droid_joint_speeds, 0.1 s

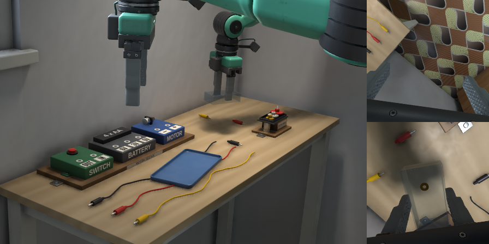R joints 35 78 -64 105 71 -65 -2, 442 -500 117, 1 0 -100, -50 87 -1, 52. L joints 76 47 -73 93 81 -98 44, 632 284 334, 0 0 -100, 0 100 0, 110. Torso joints 752. Base. Camera 554 1164 572, 0 -95 -31, -100 -2 5

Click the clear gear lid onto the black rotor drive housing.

[-0.27, 0.49, -0.12, 0.43, 0.02, 0.40, -0.42, 0.62, 0.00, 0.00, 0.00, -0.01, 0.00, 0.00, -0.01, 0.00, 0.000, 0.000, 0.000, 0.00]
